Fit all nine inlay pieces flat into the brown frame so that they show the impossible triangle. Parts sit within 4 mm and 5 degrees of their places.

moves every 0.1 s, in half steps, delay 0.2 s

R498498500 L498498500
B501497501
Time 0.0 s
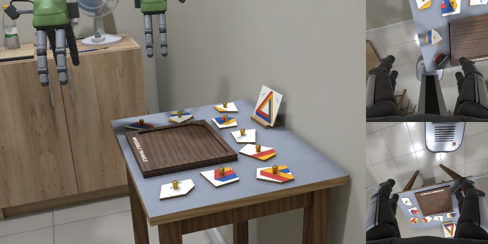C522 R433558481500600500494500600126t518426647i518574647m482574647r482426647e361523481 L479564553500600500506500400126t518574647i518426647m482426647r482574647e405517570

B505489505
B511479510
B517469515
B522459519
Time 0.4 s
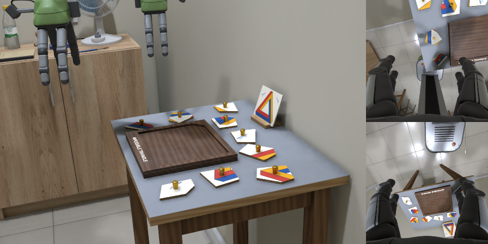C522 R434558480500600499493501600126t518426647i518574647m482574647r482426647e362523479 L480564553500600500507500400126t518574647i518426647m482426647r482574647e406517569

B525452523
B528447526
B530444527
B531442528
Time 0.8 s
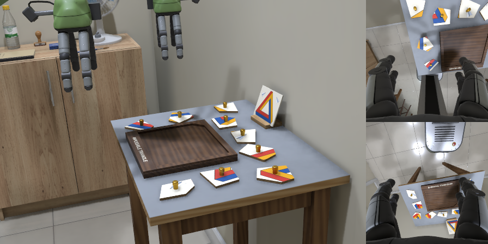C522 R446558469500600500488500599126t518426647i518574647m482574647r482426647e375523465 L488564544500600500512500401126t518574647i518426647m482426647r482574647e414517556

B531443528
B529446526
B527450524
B523456521
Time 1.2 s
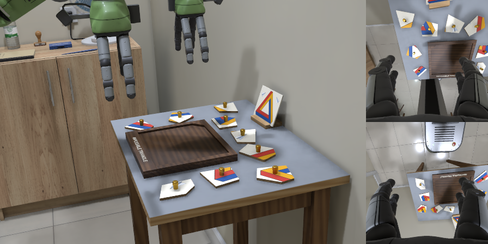C522 R469558452500600500479500598126t518426647i518574647m482574647r482426647e395523443 L503564530500600500521500402126t518574647i518426647m482426647r482574647e426517538

R494498504 B519464518
B514473513
B508483508
hold
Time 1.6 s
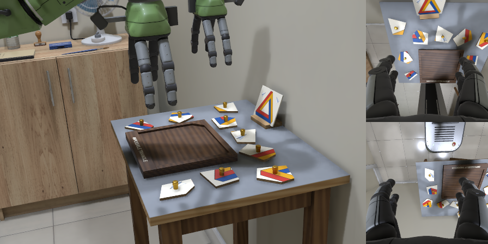C522 R483558442499600500474500596126t518426647i518574647m482574647r482426647e412523428 L513564522500600500526500404126t518574647i518426647m482426647r482574647e437517525

hold
hold
hold
hold
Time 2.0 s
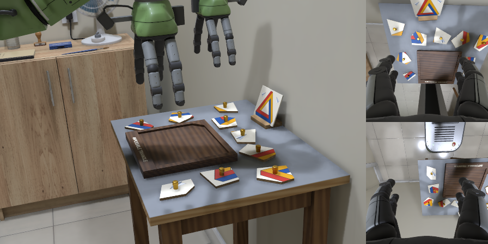C522 R486558441500600500472500596126t518426647i518574647m482574647r482426647e416523425 L515564521500600500528500404126t518574647i518426647m482426647r482574647e439517522

hold
hold
hold
hold
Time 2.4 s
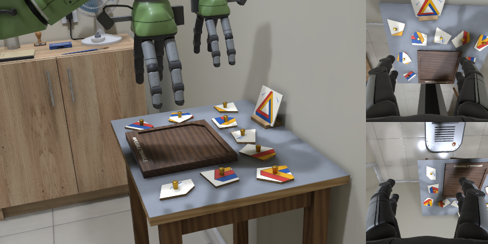C522 R486558441500600500472500596126t518426647i518574647m482574647r482426647e416523425 L515564521500600500528500404126t518574647i518426647m482426647r482574647e440517522

hold
R498502502500498500500t500503500i500497500m500497500r500503500 L485504517500498500500
R500510504500496500500t500509500i500491500m500491500r500509500 L475512537500496500500
R504522506500490500500t500512500i500488500m500488500r500512500 L455522568500492500500
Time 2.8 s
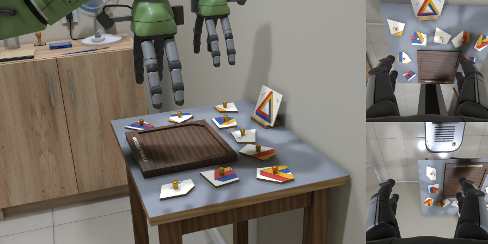C522 R486558441500600500472500596126t518426647i518574647m482574647r482426647e416523425 L515564521500600500528500404126t518574647i518426647m482426647r482574647e439517522

R504532510500484500500t500510500i500489500m500489500r500511500 L436528596500488500500
R505542514500480498500t500507500i500489500m500489500r500511500 L423534611500486500500
R505548516500476498500t500505500i500489500m500489500r500511500 L419534617500486500500
R505552516500474500500t500505500i500489500m500489500r500511500 L421534617500486500500
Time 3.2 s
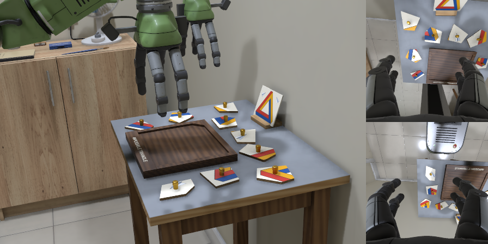C522 R487563442499600500465500594107t518438647i518561647m482561647r482439647e417526425 L506568534500600500533500406126t518574647i518426647m482426647r482574647e431521526

R507554516500474500500t500506500i500489500m500489500r500511500 L423534613502486502500
R509554514500476498500t500508500i500489500m500489500r500511500 L434528597502488502500
R507554514500476498500t500508500i500489500m500489500r500511500 L445520580502490500500
R507552514500474498500t500509500i500489500m500489500r500511500 L464512553502492500500
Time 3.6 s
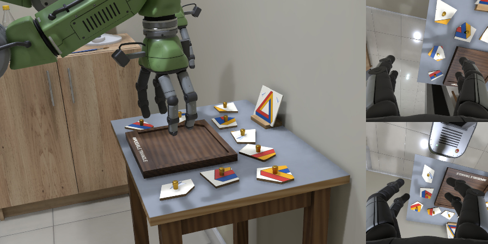C522 R488574446499600500449500586086t518446647i518548647m482548647r482452647e418534425 L490576559501600499543499410126t518574647i518426647m482426647r482574647e419525531

R505552514502474500500t500509500i500488500m500488500r500512500 L481504525
R506554512502476500500t500509500i500488500m500488500r500512500
R506552512500478498500t500510500i500487500m500487500r500513500
R506550510500480498500t500512499i500487499m500487499r500513499
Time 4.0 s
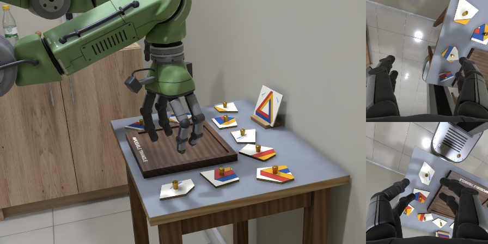C522 R491587449499600500432500573058t518458647i518533647m482533647r482467647e420540425 L482579572501600499548499412126t518574647i518426647m482426647r482574647e416527532

R504548508500484498500t500512499i500494499m500494499r500506499
R502542506500488498500t500512500i500495500m500495500r500505500 L498498500
R500534504i500499500m500499500r500501500
R498522500502498500500t500506498i500487496m500487496r500513496
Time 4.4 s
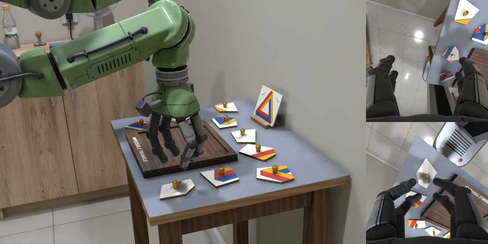C522 R492599452500600499422500563031t518473646i518520646m482520646r482480646e420544425 L482579572500600500548500412126t518574647i518426647m482426647r482574647e416527532

R498512498t500502500i500499500m500499500r500501500
Rt500504499i500496499m500496499r500504499
Rt500513496i500485494m500485494r500515494
Rt500502501i500503501m500503501r500497501
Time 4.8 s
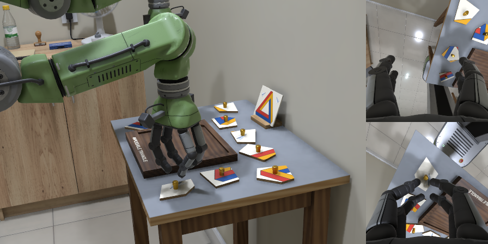C522 R492603452500600500421500561017t518480646i518513645m482513645r482487645e420546425 L482579572500600500548500412126t518574647i518426647m482426647r482574647e416526532

Rt500497502
hold
hold
hold
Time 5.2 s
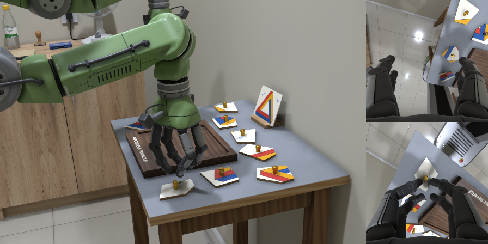C522 R492603452500600500421500562016t518483646i518515646m482515646r482485646e420546425 L482579572500600500548500412126t518574647i518426647m482426647r482574647e416526532

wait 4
R498498498 L498498498
hold
hold
hold
R498512500
R500522498
R502526498
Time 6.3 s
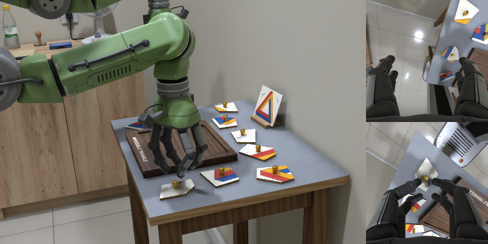C522 R492603452500600500421500562019t518482647i518517646m482517646r482483646e420546425 L482579571500600500548500412126t518574647i518426647m482426647r482574647e416526532

R502522500t500503500i500498500m500498500r500502500
R500516500t500505500i500495500m500495500r500505500
R498510498500498500500t500505500
R498504498t500502500i500498500m500498500r500502500
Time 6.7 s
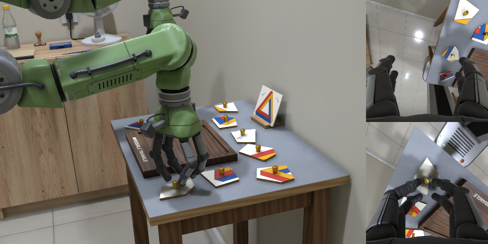C522 R493608452500600500421500562019t518482647i518517646m482517646r482483646e420547425 L482579571500600500548500412126t518574647i518426647m482426647r482574647e416526532

Rt500508497i500489496m500489496r500511496
Rt500516492i500478489m500478489r500522489
Rt500519491i500474487m500475487r500525487
R498496500t500516492i500478488m500483491r500517491
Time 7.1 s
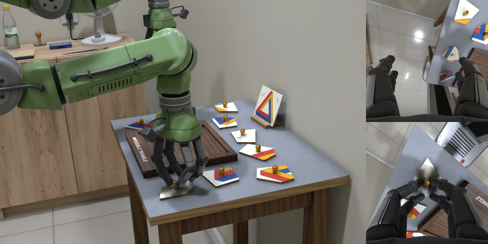C522 R493609452500600500421500561008t518488646i518512646m482511646r482489646e420547425 L482579571500600500548500412126t518574647i518426647m482426647r482574647e416526532

R498486502t500515493i500478489m500484492r500516492
R500474508500496500500m500485492r500515492
R501466532500478500500i500479490
R501464564500458500500t500514494m500485493r500515493
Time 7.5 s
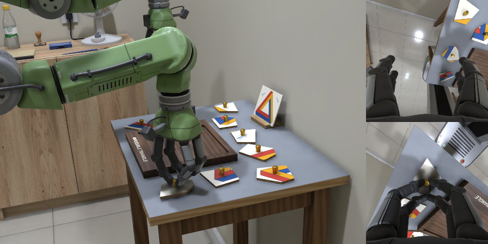C522 R493608452500600500421500561005t518489646i518511645m482505643r482495643e420547425 L482579571500600500548500412126t518574647i518426647m482426647r482574647e416526532

R504474596500436500500
R507486618500420500500
R507494628500412500500t500513494i500481491m500487493r500513493 L498500500
R507498630500412500500t500512495i500484493m500489495r500511495
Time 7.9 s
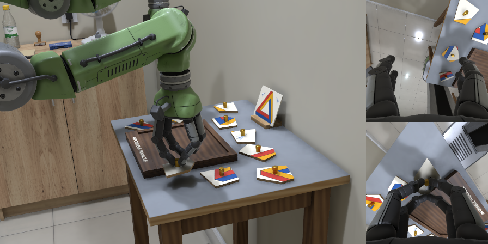C522 R493602464500600500407500536005t518489646i518511645m482505644r482495644e426545427 L481579571500600500548500412126t518574647i518426647m482426647r482574647e416526532

R507498626502412500500t500510496i500486494m500491496r500509496
R507498624502410500500i500487494m500492496r500508496
R507500616502414502500t500509496i500488495m500493497r500507497
R508502604502422500500t500508497i500490496m500495498r500505498
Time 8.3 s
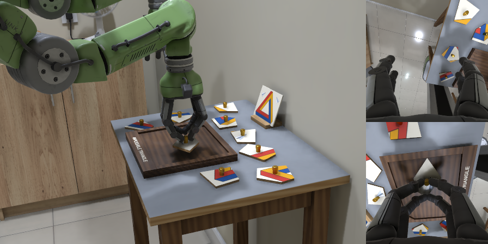C522 R495601492500600498404500472006t518489646i518511646m482506644r482494644e439543440 L482579572500600500548500412126t518574647i518426647m482426647r482574647e416526532

R507504580504440500500t500507497
R506508552504460500500i500491496m500496498r500504498
R503508524502478500500t500506497i500492497m500497498r500503498
R500504506m500498499r500502499
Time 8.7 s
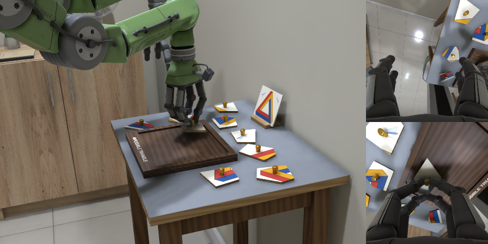C522 R497602515500600498434499425006t518489646i518511646m482506644r482494644e448538455 L481579572500600500548500412126t518574647i518426647m482426647r482574647e415526532

Ri500492497m500497499r500503499
Rt500508496i500488495m500493497r500507497
R500500498502500500500t500510496i500486494m500491496r500509496
hold
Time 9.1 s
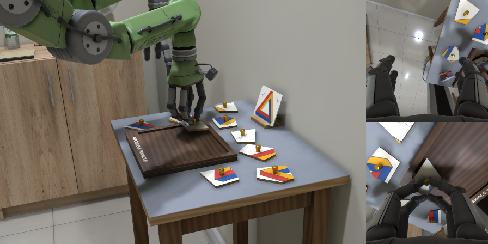C522 R497603518500600499442499419007t518489646i518511646m482507644r482493644e450537458 L481579572500600500548500412126t518574647i518426647m482426647r482574647e415526532

Rt500511495i500485493m500490495r500510495
Rt500510496i500485494m500491496r500509496
Rt500509496i500486494m500492496r500508496
Ri500487495
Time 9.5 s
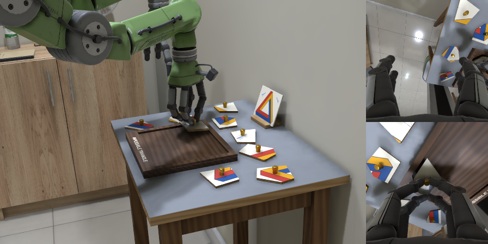C522 R497604518500600500442499419006t518489646i518511646m482506644r482494644e450538458 L481579572500600500548500412126t518574647i518426647m482426647r482574647e415526532

Rm500493497r500507497
Rt500509497
Rt500508497
R502502496502504500500i500488495m500494497r500506497
R502506494t500507497i500490496m500495498r500505498
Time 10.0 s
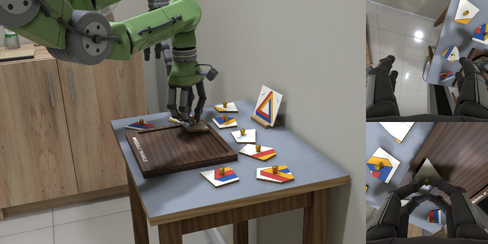C522 R497604518500600500442500419006t518489646i518511646m482506644r482494644e450538458 L481579572500600500548500412126t518574647i518426647m482426647r482574647e415526532

R500512496i500491497m500497499r500503499
R502512500t500506498i500492497
R504506508t500505498i500493497m500498499r500502499
R506500508t500504498m500499499r500501499
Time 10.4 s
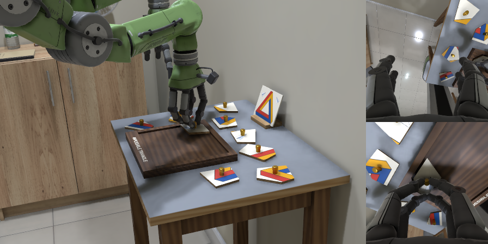C522 R498605518500600500440500420006t518489646i518511646m482506644r482494644e450538457 L481579572500600500548500412126t518574647i518426647m482426647r482574647e415526532

R502500504i500495498
Rt500503499m500499500r500501500
Rt500505498i500490496m500496499r500504499
Rt500508497i500487495m500493497r500507497
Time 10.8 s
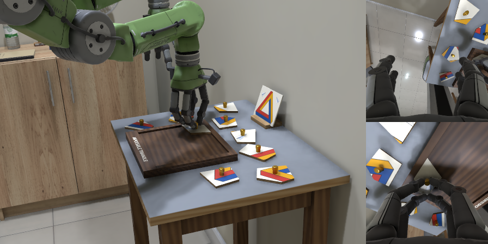C522 R499606519499600500440500420007t518489646i518512646m482507644r482493644e451538459 L481579572500600500548500412126t518574647i518426647m482426647r482574647e415526532

Ri500488495m500494497r500506497
Rt500507497i500490496m500495498r500505498
Rt500506498i500491497m500497499r500503499
Ri500492497
Rt500505498i500493497m500498499r500502499
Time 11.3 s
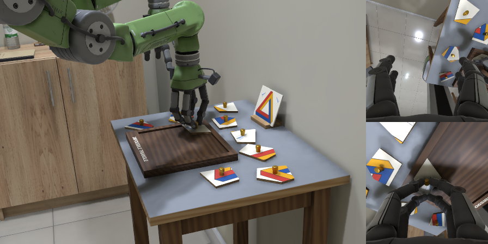C522 R499606519500600500440500420006t518489646i518511646m482506644r482494644e451538459 L481579572500600500548500412126t518574647i518426647m482426647r482574647e415526532

Rt500504498i500494498m500499500r500501500
Rt500502499i500497499
Rt500501500i500499500m500499500r500501500
Rt500499500i500501500m500501500r500499500
Rt500499500i500501500
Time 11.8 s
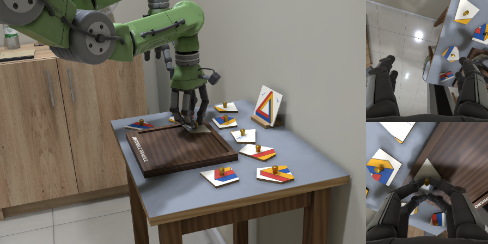C522 R499606519500600500440500420008t518488647i518512646m482507645r482493645e451538459 L481579572500600500548500412126t518574647i518426647m482426647r482574647e415526532

Rt500498500i500502500m500502500r500498500
R500498500t500497500i500503500m500503500r500497500
Rt500495500i500505500m500507501r500493501
R498498498i500503500m500508501r500492501
Ri500502500
Rm500504501r500496501
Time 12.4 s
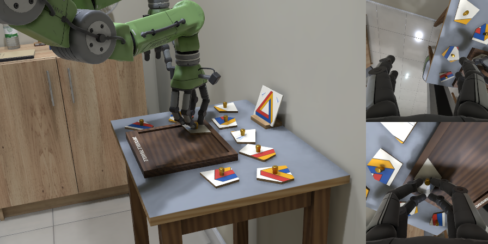C522 R499606520500600500440500420016t518484647i518516647m482511645r482489645e451537459 L481579572500600500548500412126t518574647i518426647m482426647r482574647e415526532

R500492498
R500482498
R520472491500504500500
R555466482500508500500
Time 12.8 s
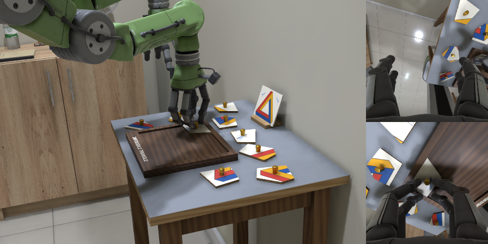C522 R499606520500600500440500420020t518482647i518518647m482517647r482483647e451537459 L481579572500600500548500412126t518574647i518426647m482426647r482574647e415526532

R583472475500510500500
R599488472498512498500
R597504472498512498500
R583512475500510498500
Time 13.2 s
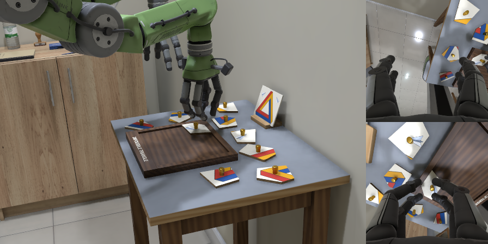C522 R509600517500600501437500423020t518482647i518518647m482517647r482483647e457534460 L481579572500600500548499412126t518574647i518426647m482426647r482574647e415526532

R553514482500506498500
R520510493
R502504498500502498500
R496500498
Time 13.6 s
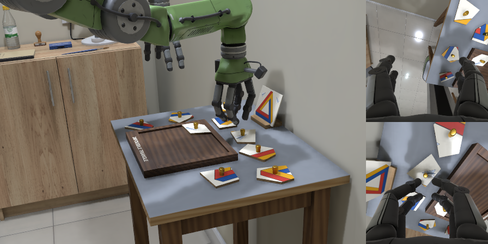C522 R526602512500600500431500427020t518482647i518518647m482517647r482483647e468529463 L482579572500600500548500412126t518574647i518426647m482426647r482574647e415526532

hold
hold
hold
R498510498
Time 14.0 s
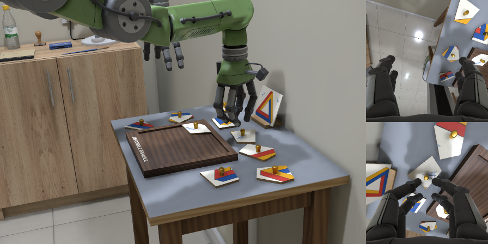C522 R527603512500600499431500428020t518482647i518518647m482517647r482483647e468529463 L481579572500600500548500412126t518574647i518426647m482426647r482574647e415526532

R498520498
R498524498502500500500
R498522498t500504500i500497500m500497500r500503500
R498518498t500506500i500495500m500495500r500505500
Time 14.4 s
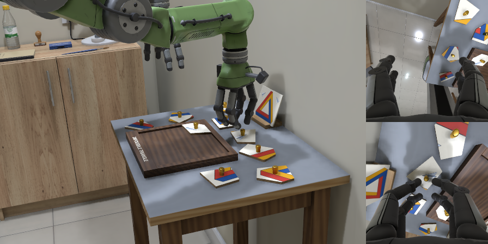C522 R527605512500600499431500428020t518482647i518518647m482517647r482483647e468529463 L481579572500600500548500412126t518574647i518426647m482426647r482574647e415526532

R500510500500500500500t500506500i500495500m500495500r500505500
R498504498t500504498i500495498m500495498r500505498
Rt500512495i500483493m500483493r500517493
Rt500513494i500481492m500482492r500518492
